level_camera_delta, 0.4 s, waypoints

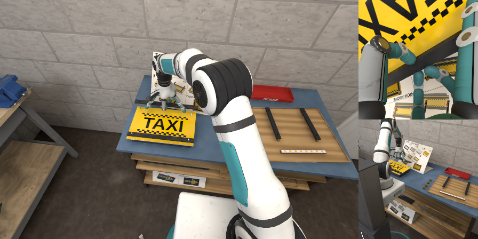R -64 679 603, 0 100 0, 13 0 99, 21, tips 0 -20 132, 98 -32 142, 10 15 132, -10 15 132, -95 -31 143. Base. Head 8 53. Camera 796, 0 80 60, 100 0 0

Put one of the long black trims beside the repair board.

R605491493500505500485t500504498i502499499m498496497r502496497l504501502 B500500500 E500500
